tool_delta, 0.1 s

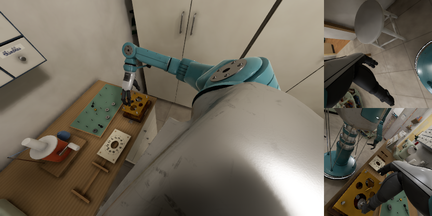R -159 465 391, 4 100 -3, -39 -1 -92, 96, tips 15 -12 123, 24 105 125, 6 106 125. L -203 751 -303, 58 77 -27, 81 -51 28, 96, tips 15 12 123, 21 -106 124, 4 -106 125. Base. Camera 1362, 0 83 56, 100 0 0

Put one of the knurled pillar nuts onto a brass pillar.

R495502486500500505491t500511501i500493501m500493500 B500500500
